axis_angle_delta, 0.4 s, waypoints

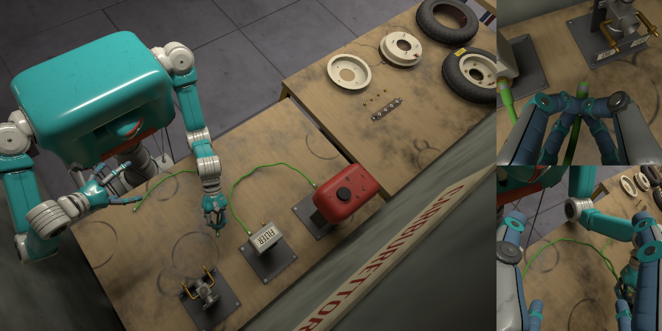R 321 -93 308, -24 79 -56, 97 23 -8, 126, tips 0 -73 123, 72 0 123, 0 72 123, -72 0 123. L 557 80 130, 66 -31 -69, 15 -84 52, 3, tips 0 5 117, 5 0 117, 0 -11 121, -13 0 121. Base. Camera 756 -68 1164, -28 32 -90, 61 79 9

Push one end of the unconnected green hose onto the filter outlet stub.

right position: 0.0 0.0 0.0; rotation: -0.06 -0.98 -0.21 0.1
left position: -0.3 6.8 0.0; rotation: 0.01 0.01 1.00 17.9; gripper: 0.0; thumb: 0.0 -1.9 -1.6; index: -2.9 0.0 -2.8; middle: 0.0 3.6 -3.5; ring: 3.8 0.0 -3.6
